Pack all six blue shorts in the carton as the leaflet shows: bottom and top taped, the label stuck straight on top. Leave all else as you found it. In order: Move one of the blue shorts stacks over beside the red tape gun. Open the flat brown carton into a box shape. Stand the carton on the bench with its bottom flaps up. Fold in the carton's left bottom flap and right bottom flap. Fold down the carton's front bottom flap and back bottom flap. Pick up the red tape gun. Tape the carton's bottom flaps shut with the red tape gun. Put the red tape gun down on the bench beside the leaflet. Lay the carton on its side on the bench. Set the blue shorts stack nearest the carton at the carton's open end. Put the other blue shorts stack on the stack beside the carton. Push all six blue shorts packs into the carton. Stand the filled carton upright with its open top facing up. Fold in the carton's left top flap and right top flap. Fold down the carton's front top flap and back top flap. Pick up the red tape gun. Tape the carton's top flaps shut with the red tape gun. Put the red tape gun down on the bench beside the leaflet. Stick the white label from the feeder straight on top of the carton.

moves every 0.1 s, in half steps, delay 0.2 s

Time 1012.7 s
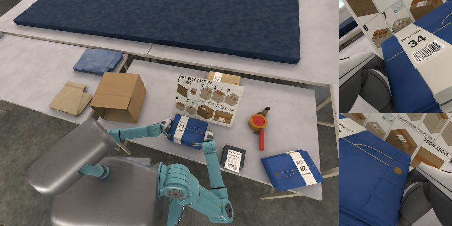C560 R528764344481598509543500590063t510508624i518588625m504586625e533719245 L473765365519598495473500404063t509492624i517413625m504414625e384711331

R479494505t516499500 Lt517502500i506500500
Ri507497500 L526488484t518502500i506500500
Rt515499500 Lt518502500i507500500
R480492503t515499500 L526486484
R479480505 L526474484t517501500e516480513
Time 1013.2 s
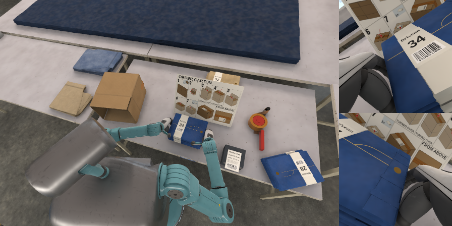C560 R528762344482598508543500590064t513507624i520587625m504586625e533718245 L473763365519598494473500404064t512492624i520414625m504414625e384710332

R479468505t514500500 L526462484e513468522
R479462505 L523456485t517501500e513472518
R480462503t514500500 L523456485i504499501e515482510
R480474503 L523468485
hold
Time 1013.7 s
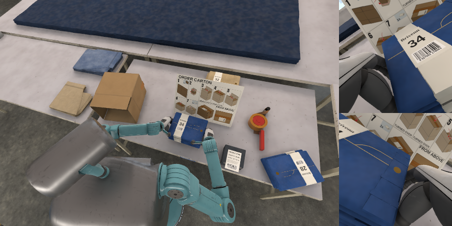C560 R528757344482598508543500590064t515507624i522586625m504586625e535717245 L473758365519598495473500404064t515493624i522414625m504414625e384706335

Li503499500
Ri503498500 Li502499500
Lt515500500
Rt513501501i503498501 B500501501
Li502499500 B499502502
Ri502498500 L520490488i501499500 B498503503
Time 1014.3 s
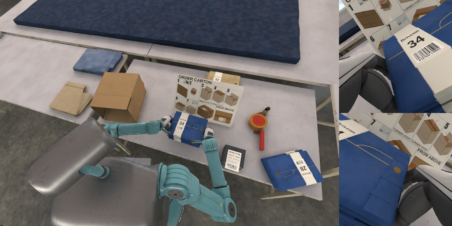C560 R527754344481598508543500591064t516507624i522586625m504586625e535717246 L474755365519598495472500404065t515493624i522414626m504414625e384705336

Rt507500500i501499500 Li501499499 B497504504
Rt502506500i499496500m500498500 Lt509500500i500499499 B496505505
Rt501513499i499491500m500495500 Lt502495500i499502500m500502500 B495506506
Rt502518498i500487499m500494499 Lt501492500i499504501m500503500 B495507507
Rt504514499i501489500m500497500 Lt501494500m500502500 B495508508
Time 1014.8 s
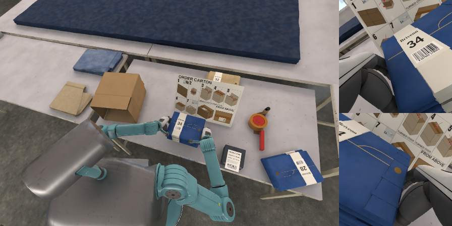C560 R523754345481598508541501591063t512508625i520587625m504585625e534717246 L470755364519598495473500404064t515493625i521414625m504414625e381705334

Rt504506500i502494500m500501500 Lt504497500i502503500 B494508508
Rt503497500i503499500 Lt505498500i502502500m500499500 B494508508
Rt503494501i503501500m500503500 Lt506499500 B494508508
Rt503494501i503501500 Li502501500 B495508508
Rt503494501i503502500m500502500 Lt506499501m500499500 B495508508
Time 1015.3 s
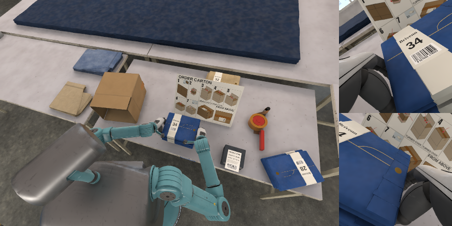C560 R515754344481598508539500592049t512518624i518582625m504582625e529717247 L463755362520598495477500403061t509491624i519414625m504416625e375705330

Rt503494500i503502500 Lt506500501 B495507507
Rm500501500 B495506506
Rt503494500i503502500 Li502500500 B496505505
Rm500501500 B497504504
B498503503
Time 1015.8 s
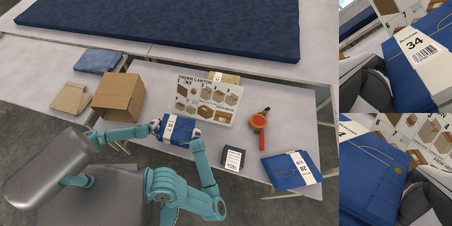C560 R508754344481598507536500593055t512514624i518583625m504585625e524717247 L455755360520598496480500402063t509492624i519414625m504415625e368705325

hold
Ri503502500 B499502502
B494508509
B485520521
Rt504495500 B476532532
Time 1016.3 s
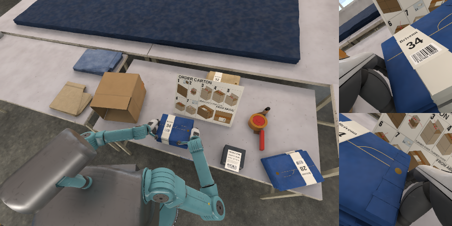C560 R506755344481598507535500594056t511513624i518584625m504585625e523717247 L453755360520598496481500402063t509492624i519414625m504415625e366705324

B470539539
B469541542
B472537539
B478529530
B487517518
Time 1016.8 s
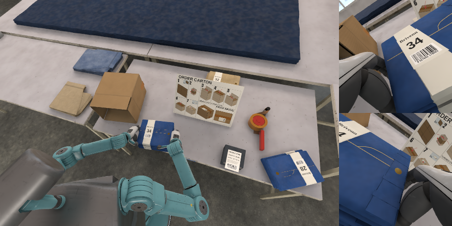C560 R474754340480598504522500598057t512512624i518584625m504585625e506717246 L419755348520598499495500400062t509492624i519414625m504415625e341705303

hold
hold
hold
hold
hold
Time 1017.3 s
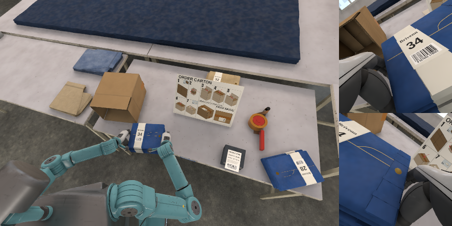C560 R464755338480598503518500598057t511512624i518584625m504585625e498717245 L409755344520598500499500400062t509492624i519414625m504415625e329705292

hold
hold
hold
R474496503 L501494498
R456500507 L482496504
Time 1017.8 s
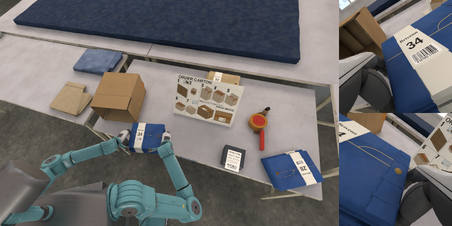C560 R464754338480598503518500598057t512512624i518584625m504585625e498717245 L408755344520598500499500400062t509492624i519414625m504415625e330705292

R425502516500500500500 L451500513501504498500
R400506521500502500500 L424504522
R380508524 L406506526501506498500e419490492
R372510527502500501500 L398506529e416484489
R369508528502502501500 L395506530501506498500e419482483
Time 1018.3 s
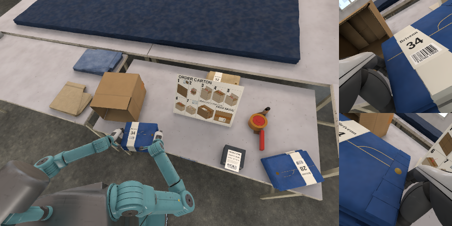C560 R449756342480598503519501598057t511512624i519584625m504585625e491724252 L394757348520598499498500400062t509492624i519414625m504415625e319705291

R369508528 L395506530e425482480
R367508527502502501500 L395508530501506498500e432480479
R367508527 L395508530e441480479
R373506525501500503500e423504559 L401506531501506498500e449478481
R385506523501500503500e451490569 L412504527e460480486
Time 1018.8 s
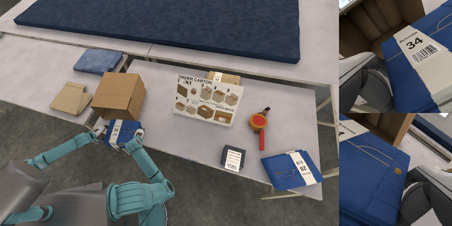C560 R417760349481598504522500598058t511512624i519584625m504585625e467734266 L362760356520598498495499400062t510491624i518413625m504415625e297700286

R413504516502500501500e473486562 L441500519503504499500e475484492
R441500510e484488546 L468498511503504499500
R466496505e492492525 L493496505
R481496502501500503500
hold
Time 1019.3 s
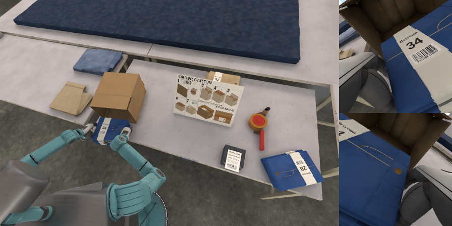C560 R397762353481598504523500597058t511512624i519584625m504585625e455733280 L342763362521598498493499400062t510491624i518413625m504415625e287696282

hold
R490496506 L518496505
R490498515 L518498514
R491502531 L517500529
R491504540 L518504540
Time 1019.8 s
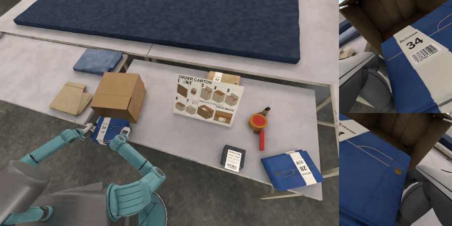C560 R397763354480598504524500597058t511512624i519584625m504585625e455732281 L342763363521598498493500400062t510491624i518413625m504415625e288695283

R492506543 L519506543
R491508536e495486531 L519506537
R491508527e501488525 L518508527
R494508517 L516508517
R500506509 L508506511
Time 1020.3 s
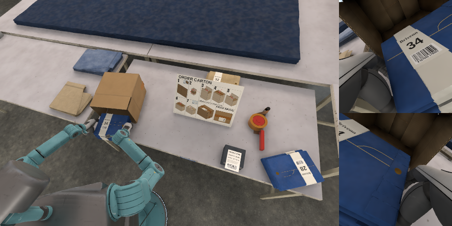C560 R397766364481598504524501597058t511512624i519584625m504585625e454730287 L342766372521598498493499400062t510491624i518413625m504415625e296696288

R507502504 L498504508
R517502497 L488500505
R528496494 L478494504
R533486488 L469484500
R534474481 L463474493t501500500
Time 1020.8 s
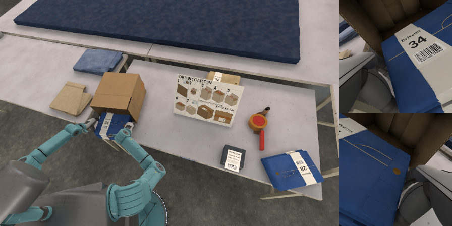C560 R401767365480598505523500597061t515509624i521585625m504585625e457729287 L339767375521598498492500400062t514492625i521414625m504415625e298696289

R526454475t500499500i500501500m500501500 L463454484t500501500m500499500
R519438471 L471438478
R513444475 L480442481e455468486
R508460484 L489458486
R504480493 L496478494
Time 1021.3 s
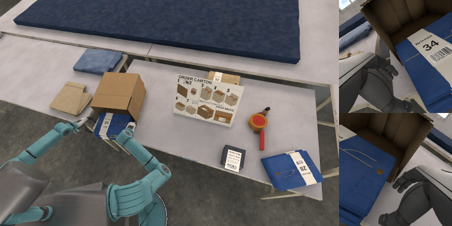C560 R407756359479598505523500597063t515508624i521586625m504586625e463729285 L332756372521598499492501400063t515492625i521414625m504414625e289692286

hold
L500500500
hold
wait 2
R498484499e502494510 L501484494
R500464500 L504464484
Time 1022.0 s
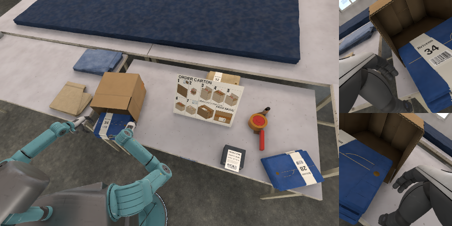C560 R407752358480598505523500597063t515508624i521586625m504586625e464729285 L331752370521598499492500400063t515492625i521414625m504414625e285689284

R500446500 L508446457
R500438500 L515438427
R498442499 L519444404
R500456500 L522458399
R500476500 L517476417e467488463
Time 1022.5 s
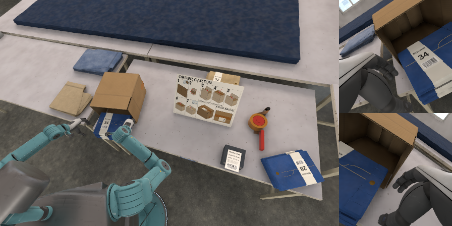C560 R407739358480598505523500597063t515508624i521586625m504586625e462727291 L334739356521598499492501400063t515492625i521414625m504414625e275684276

R500490500 L512490446498502499500
L506498474
hold
L501500498
hold
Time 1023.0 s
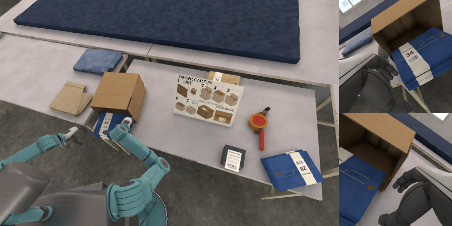C560 R407736358480598505523500597063t515508624i521586625m504586625e461726292 L336736343521598499491500400063t515492625i521414625m504414625e270683271

L500500500
hold
R502500501
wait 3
B500498500
B499495499
B496490498
B494484496
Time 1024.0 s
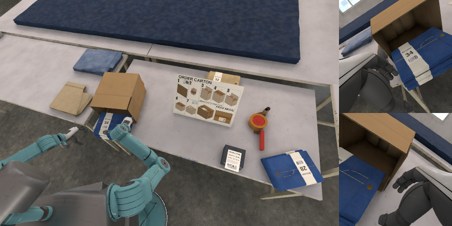C560 R408736358480598505523500597063t515508624i521586625m504586625e462726292 L337736343521598498491500400063t515492625i521414625m504414625e270683271

B493478495
B491473494
B489468494
B487464493
B486459492
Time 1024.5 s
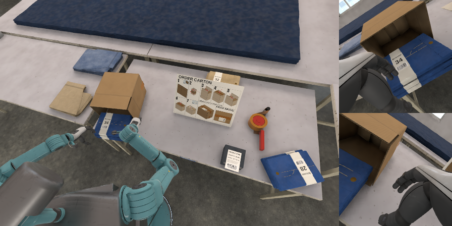C560 R425736356480598505525500597063t515508624i521586625m504586625e477726289 L353736343521598498489500401063t515492625i521414625m504414625e285683271

B484455490
B483451489
B482447489
B481444489
B479442488
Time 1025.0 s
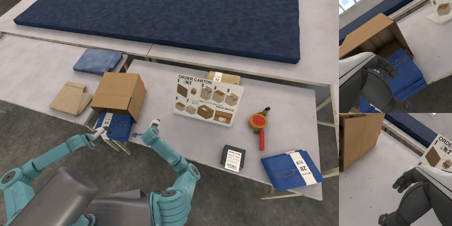C560 R453736351480598506529500596063t515508624i521586625m504586625e500726283 L382736341521598497486500401063t515492625i521414625m504414625e308683272

B478439487
B478437487
B477435486
B476434486
B476433486
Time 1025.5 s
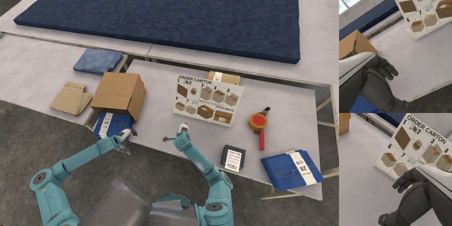C560 R495736343480598507533500594063t515508624i521586625m504586625e538726273 L423736336521598496481500402063t515492625i521414625m504414625e345683270

B477433486
B477433486
B476433486
B476434486
B477436487
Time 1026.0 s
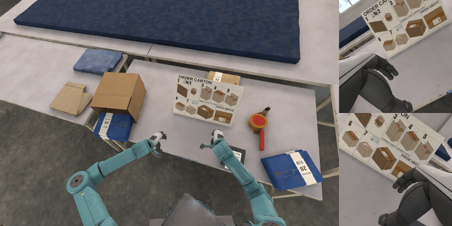C560 R546736330481598508539500592063t515508624i521586625m504586625e588726256 L473736327521598495475500403063t515492625i521414625m504414625e395683266

B478438487
B479440487
B480442488
B481445489
B482449489
